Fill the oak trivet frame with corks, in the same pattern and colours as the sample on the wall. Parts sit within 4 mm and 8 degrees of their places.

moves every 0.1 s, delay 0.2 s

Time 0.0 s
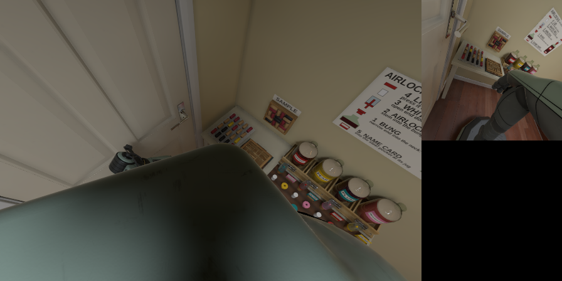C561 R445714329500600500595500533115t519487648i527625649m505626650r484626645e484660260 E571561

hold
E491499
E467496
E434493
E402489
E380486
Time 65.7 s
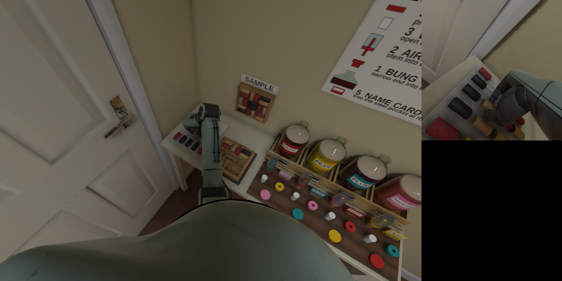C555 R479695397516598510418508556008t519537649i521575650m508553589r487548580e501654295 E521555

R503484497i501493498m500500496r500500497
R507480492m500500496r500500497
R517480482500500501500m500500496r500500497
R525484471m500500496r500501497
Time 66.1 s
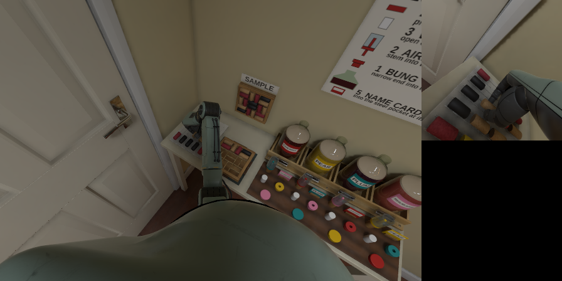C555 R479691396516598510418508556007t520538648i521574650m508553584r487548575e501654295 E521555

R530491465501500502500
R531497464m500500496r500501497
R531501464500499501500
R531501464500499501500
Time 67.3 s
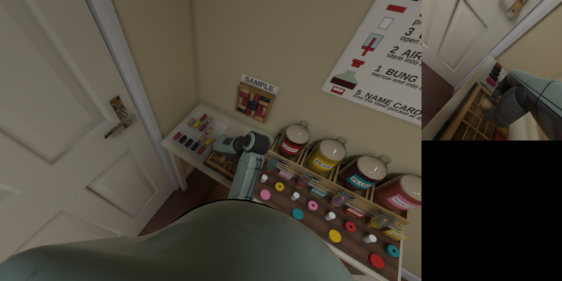C555 R515684355510598514417500556008t520538648i521574650m509555575r487551568e510665262 E521555

R503512497
R501511499
R500507500
R500503500
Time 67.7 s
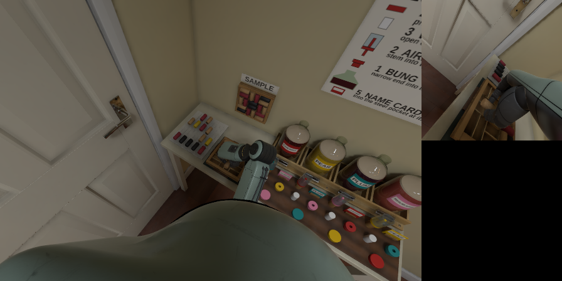C555 R519689350509599514417500556008t520538648i521574650m509555575r487551568e509666258 E521555

hold
hold
hold
hold
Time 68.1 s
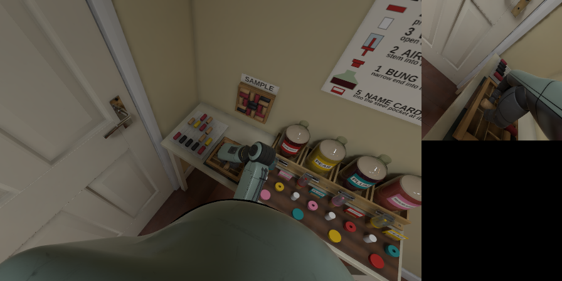C555 R519691350510599514417500556008t520538648i521574650m509555575r487551568e509666257 E521555

hold
R500503500t500503499i500496499r500501500
R501505500t499500500i500499500r500500501
R501505500t500499500i500501500r500499500
Ri500501500r500499500
R500502500t500499500i500501500
Rt501498500i500501500
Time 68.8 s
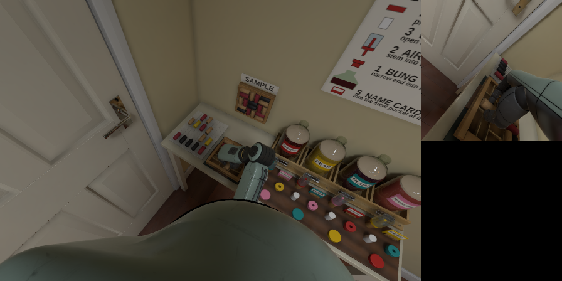C555 R519692350510599514417500556009t519537648i521575651m509555575r487551568e508666257 E521555

Rt501496500i500502499
Ri500502499
Rt501496501
Rt501496501
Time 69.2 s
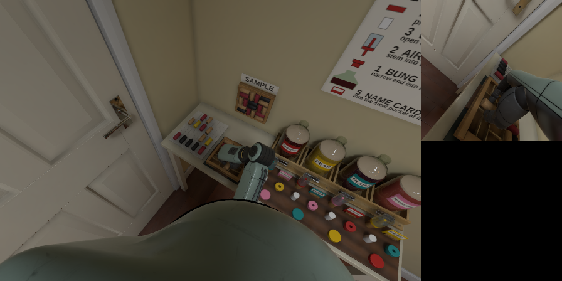C555 R519692350510599514417501556010t519536648i521577650m509555575r487550568e508666257 E521555

Rt500497501m499498514r500498512
R501498499t501499501
R500493500t500503500i500496500m500499510r500499508
R496487503t501507499i501494499m500501497r500501498
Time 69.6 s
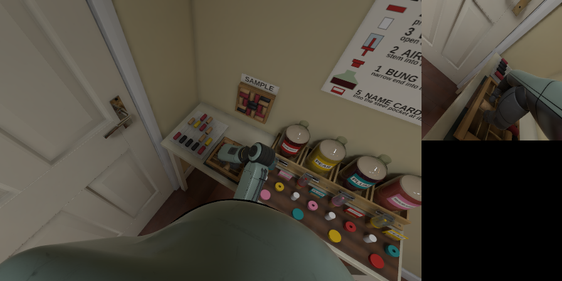C555 R519692350510599514417500556011t519536648i521579650m508554578r487549570e508666257 E521555

R491484506i500493499m500500496r500500496
R480484515501500501500t500498501i500501501m500500503r500500502
R468487522501500502500m500500503
R462493526501500502500m500500503
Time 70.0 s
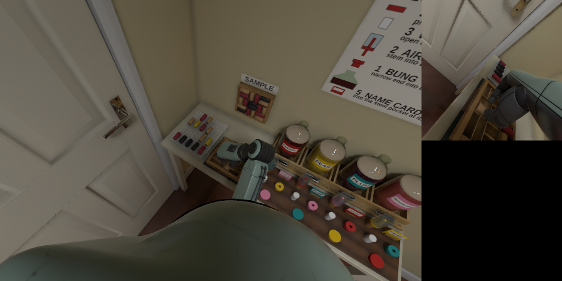C555 R517687351510599514417500556004t520540648i521573649m508553584r487549576e509666259 E521555

R461498527502500503500m500500502
R462503527
R464506525502500502500
R471509520502500502500
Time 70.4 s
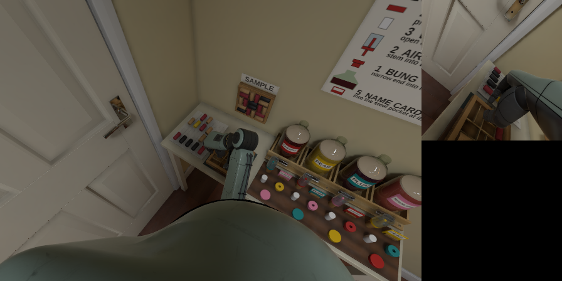C555 R502684362507599515417497556010t520536649i521577650m508552588r487548579e508665265 E521555

R478510515
R487508509
R494505504501500501500
hold
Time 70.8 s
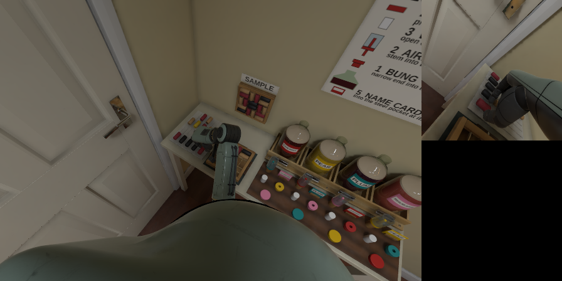C555 R489688371506599516417495556010t520536649i521577650m508552590r487548579e505664270 E521555

hold
hold
hold
hold
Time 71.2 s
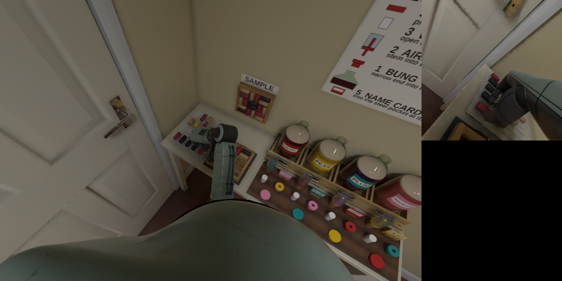C555 R487689373505598517417494556010t520536649i521577650m508552590r487548579e505664270 E521555

R500507500
R500513500
R500514500
R500510500
R500505500
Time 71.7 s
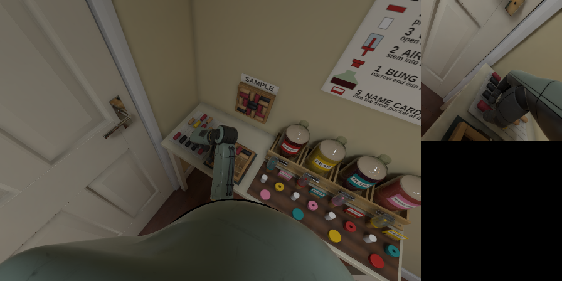C555 R487692373505598517417494556010t520536649i521577650m508552590r487548579e505664269 E521555

hold
R500500500
hold
Rt500503500i500497500
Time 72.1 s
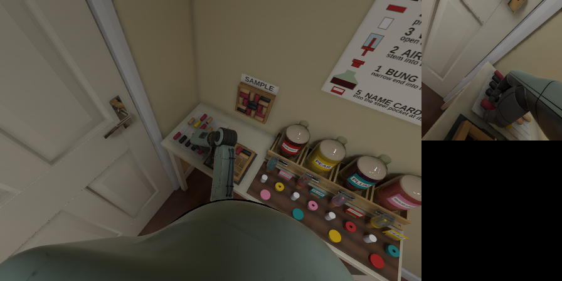C555 R487694373505598517417494556010t520536649i521577650m508552590r487548579e505664268 E521555

Ri500496500
R500501500t500506499i500494499m500500499r500500499
Rt500509497i501491497m500499496r500500496
hold
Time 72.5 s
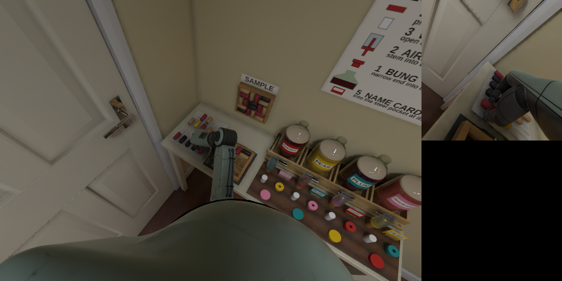C555 R487694373505598517417494556008t520537649i521575651m508552590r487548579e505664268 E521555

Rt501510498i502491498m500500496r500500496
R500499500m500500496r500500497
R500495500i501491498m500500496r500500497
R501491500m500500496r500501497
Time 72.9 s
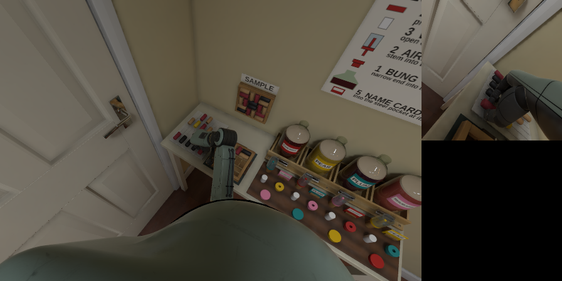C555 R487695373505598517417494556006t519538649i521574650m508552585r487548575e505664268 E521555

R504485498m500500496r500501497
R508480494498500498500
R518480487496500495500m500500496r500501497
R528484480494500492500
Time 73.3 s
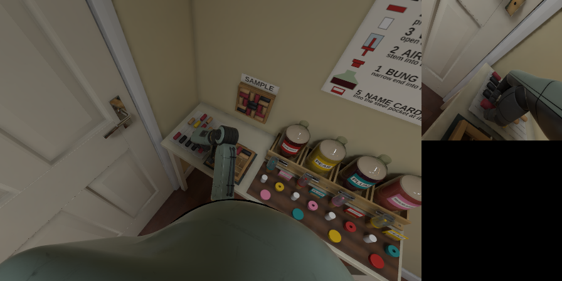C555 R488690372505598517417495556006t519538649i521574651m508552580r487549571e505664269 E521555

R533491477493500490500
R534497476493500489500m500502498r500501498
R531501477493500490500
R527504480493500492500
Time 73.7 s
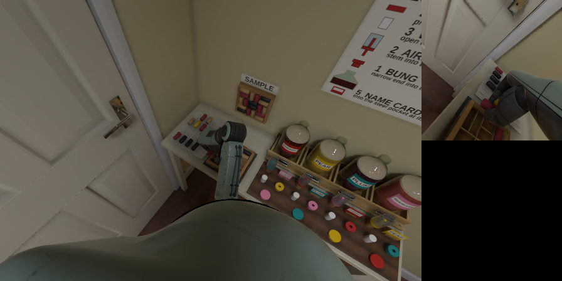C555 R501684363517598509418509556006t519538649i521574651m508552577r487550569e507664270 E521555

R520508486495500494500
R513511491497500495500
R507512495498500497500
R502510498
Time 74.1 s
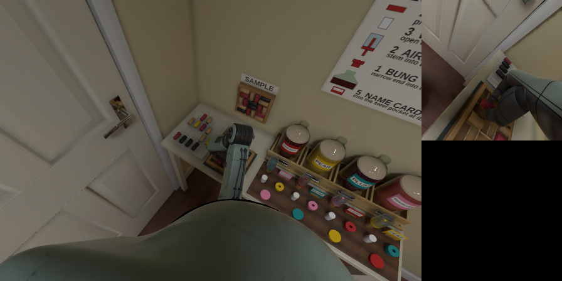C555 R512686355527596502419522555007t519538649i521574651m508554576r487551567e508664268 E521555

R500507500
R500504500
hold
hold
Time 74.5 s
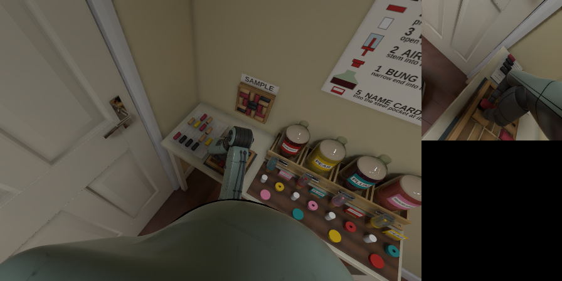C555 R513690354529596501420524554007t519538649i521574651m508554576r487551567e507665266 E521555

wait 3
R501501500t501505499i501495499
R501502500t501500500i500499500
Rt500499500i500501500
hold
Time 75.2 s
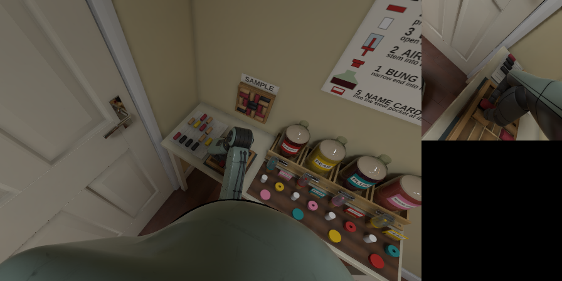C555 R513690354529596501420524554007t519538649i521575651m508554576r487551567e507665266 E521555

Rt500499500i500501500
Rt500499500i500501500
Rt500495500i499505500m500500501r500500501
Rt500494499i499504499m500500502r500498506
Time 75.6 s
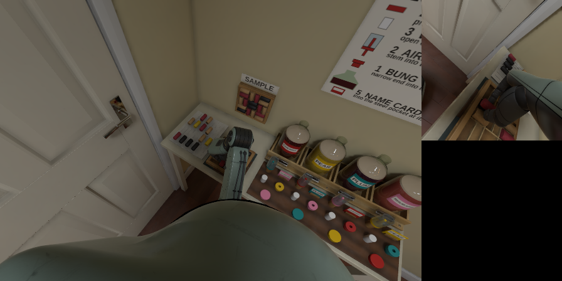C555 R513690354529596501420524554010t519537649i521576651m508554576r487551567e507665266 E521555

Ri500502499m500498508
Rt501499499m500499505r500499506
Rt500502500i500498500m499499511r500499508
R500497500t501502500
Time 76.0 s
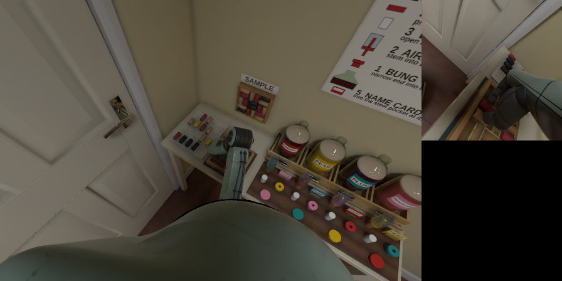C555 R513691354529596501420524554016t519531648i520580650m509553580r487549573e507665266 E521555

R500494500t500505499i500495499m500500504r500500502
R497491502t500501500i500498500m500500502r500500501
R492488505501500502500i500498500
R481488514503500504500t500503500i500496499m500500499r500500499
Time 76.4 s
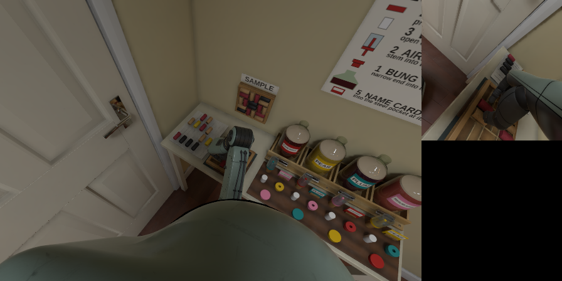C555 R513689354529596501420524554011t520535648i521577650m508552588r487549578e507665266 E521555

R469489523504500507500t500500501i500501500m500501501r500500501
R462493527505500508500t500501500i500499500
R459498528506500509500i500503501m500500502
R460503527507500510500i500501500
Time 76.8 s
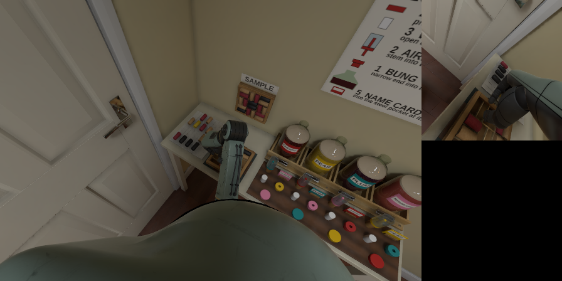C555 R503684362522597505418515555009t519535649i521575650m508552588r487548579e507664271 E521555

R462506526507500509500
R468508523506500508500
R475510518504500506500
R485509510503500504500
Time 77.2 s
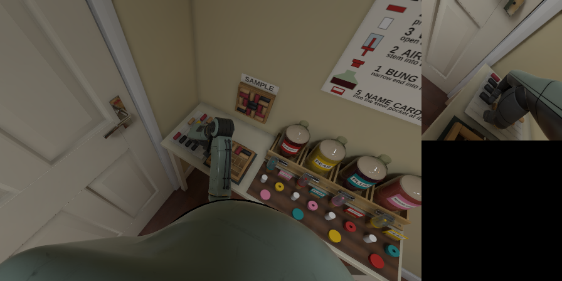C555 R485686374510599514417500556010t519535648i521577650m508552590r487548580e504663274 E521555

R493505504
R498502501
R499501501501500501500
hold
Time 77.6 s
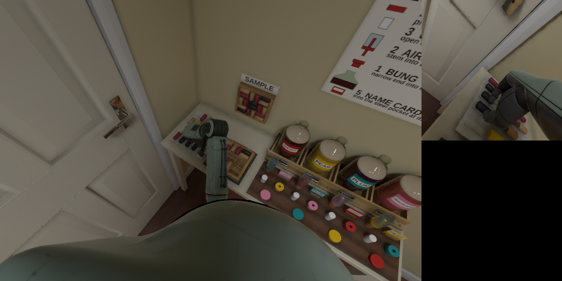C555 R479689378505598517417495556010t519535648i521577650m508552590r487548580e503662275 E521555

hold
hold
R501506499
R501513499
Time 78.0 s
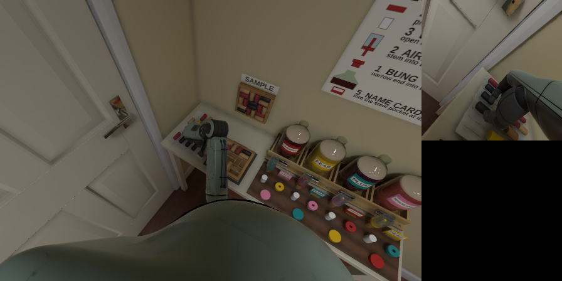C555 R479689378504598517417494556010t519535648i521577650m508552590r487548580e503662275 E521555

R500514500
R500510500
R500505500
hold
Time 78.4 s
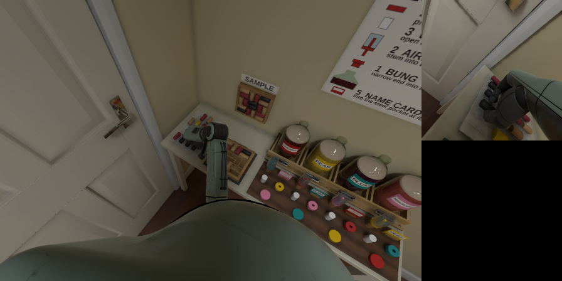C555 R479694378504598517417494556010t519535648i521577650m508552590r487548580e503663273 E521555

hold
R500501500t500501500
Rt500504500i500496500
hold
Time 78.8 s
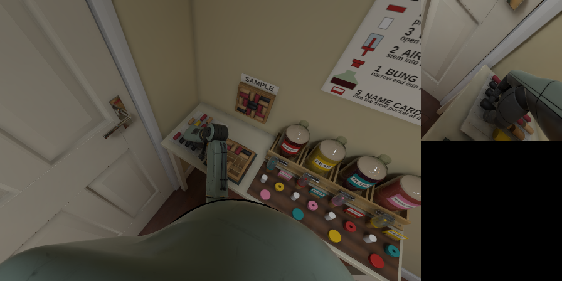C555 R479694378504598517417494556010t519535648i521577650m508552590r487548580e503663273 E521555

hold
Ri500498499m500500499r500500499
Rt501506498i501494498m500500496r500500497
R500496500r500500496
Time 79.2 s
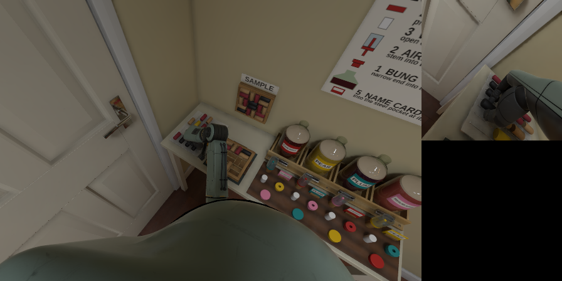C555 R479695378504598517417494556008t519537649i521575650m508552590r487548580e503663273 E521555

R500490500t501508498i501493498m500500496
R501484499500502500500m500500496r500500496
R504480497499507500500m500500496
R508480493497516499500m500500496r500500497
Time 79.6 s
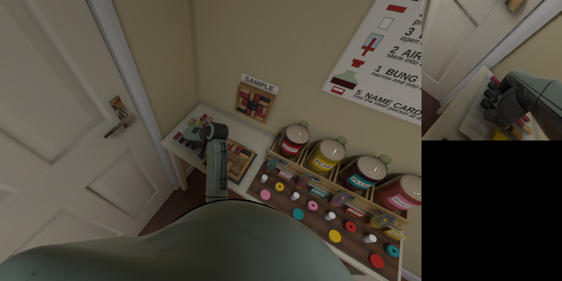C555 R479692378504598517418494556007t520538648i521575650m508553585r487548576e503663273 E521555

R512484490496523499500m500500496r500501497
R515491488495527499500
R516497487495529499500m500500496r500501497
R516500487495530498500
